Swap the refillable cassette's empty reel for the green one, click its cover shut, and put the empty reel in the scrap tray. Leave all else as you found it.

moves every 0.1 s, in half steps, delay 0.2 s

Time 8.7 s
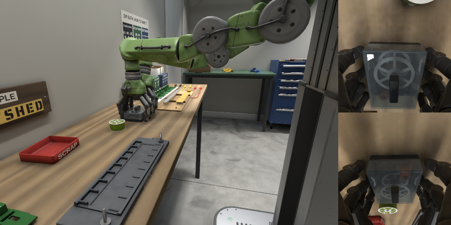C518 R468559448491594467597500474086t518450647i518551647m482551647r482449647e551506469 L465562436500600500403500526085t518550647i518449647m482449646r482551647e532490398

Rt500511500i500489500m500489500r500511500 Lt500487500i500512500m500512500r500488500
R503498501t500509500i500489500m500489500r500511500 Lt500492500i500511500m500512500r500488500
Rt500501500i500495500m500495500r500504500 Lt500507500i500499500m500500501r500495500
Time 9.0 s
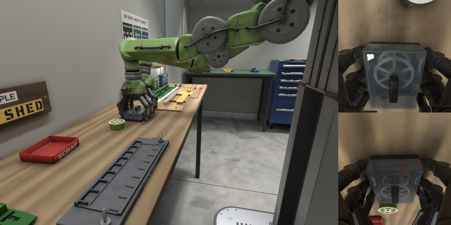C518 R468558448491594467597500474077t518454647i518547647m482547647r482453647e551506469 L465562436500600500403500526074t518543647i518454646m482454646r482547647e532490398

Rt500501500i500490499m500490499r500510499 Lt500499499i500511499m500511499r500490499
Rt500519497i500466492m500466492r500534492 Lt500480497i500535493m500534493r500467493
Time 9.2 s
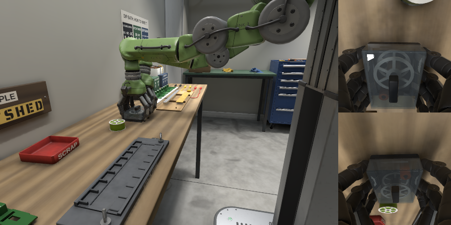C518 R468558448491594467597500475071t518457647i518544647m482544647r482457647e551506469 L465562436500600500403500526072t518543647i518455647m482456647r482543647e532490398

Rt500536490i500447480m500447480r500554479 Lt500463490i500554480m500554479r500446479
R502494499t500541487i500444476m500444476r500559474 Lt500461488i500557475m500557475r500440473
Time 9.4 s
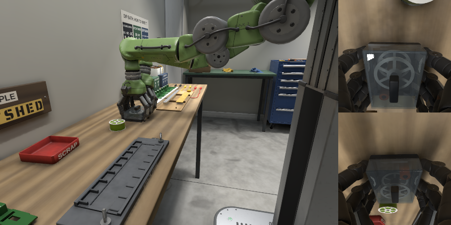C518 R468558448491594467597500474068t518457647i518541646m482541646r482457647e551506469 L465562436500600500403500526068t518542647i518459646m482459646r482543647e532490398

R502490499 Lt500461488
R503486501t500539488 L503500498
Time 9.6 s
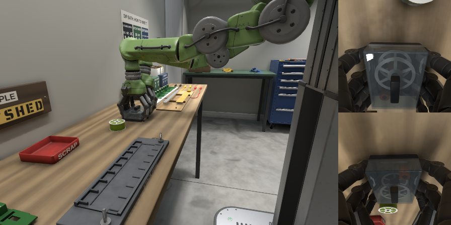C518 R468558448491594467597500474067t518458646i518541646m482541646r482458647e551506469 L465562436500600500403500526067t518542646i518459646m482459646r482542646e532490398

R503482501498500501500 L503502498t500463489r500442475
R502478499 Li500556476m500556476r500443475
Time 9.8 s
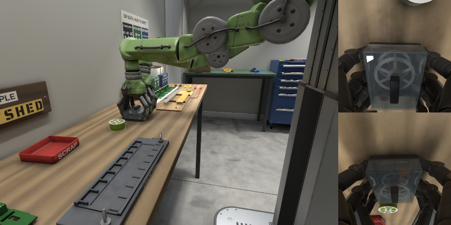C518 R468558448491594468597500474067t518458646i518541646m482541646r482458647e551506469 L465562436500600500403500526067t518541646i518459646m482459646r482541646e532490398

R502474499
R503478501 L502500499t500464489i500555477m500555477r500444476
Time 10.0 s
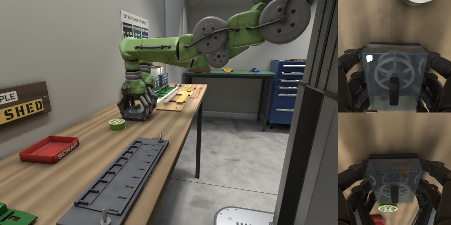C518 R468556448491594467597501474067t518458646i518541646m482541646r482458646e551505469 L465562436500600500403500526067t518541646i518459646m482459646r482541646e532490398

R500478500
R500478500 L502498499
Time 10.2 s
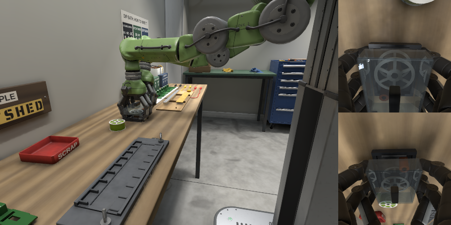C518 R468554448491594467597501474067t518458646i518541646m482541646r482458646e551505469 L465562436500600500403500526067t518541646i518459646m482459646r482542646e532490398

R502482499
R503488498
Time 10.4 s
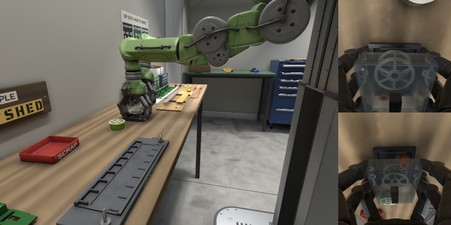C518 R468551448491594467597500474067t518458646i518541646m482541646r482458646e551504469 L465562436500600500403500526067t518541646i518459646m482459646r482542646e532490398

R503494498
hold
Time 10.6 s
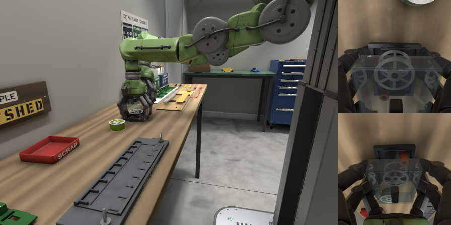C518 R468550448491594467597500474067t518458646i518541646m482541646r482458646e551504469 L465562436500600500403500526067t518541646i518459646m482459646r482542646e532490398

hold
hold
hold
L503496501
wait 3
